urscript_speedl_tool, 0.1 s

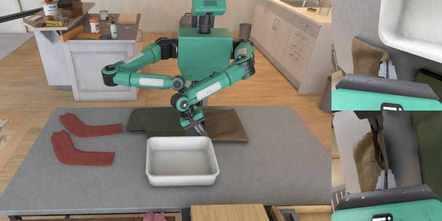R 180 764 1106, 53 78 -33, -83 56 -2, 6. L 185 766 969, 56 83 1, -83 56 -2, 4. Base. Camera 815, 0 55 83, 100 -1 0

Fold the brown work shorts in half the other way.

speedl(in_tool([-0.006, 0.033, 0.026, 0.08, 0.00, 0.03]), a=5) # right
rq_move(241) # right
speedl(in_tool([-0.001, 0.036, 0.027, 0.07, 0.01, 0.00]), a=5) # left
rq_move(255) # left
set_base([0.000, 0.000, 0.00])
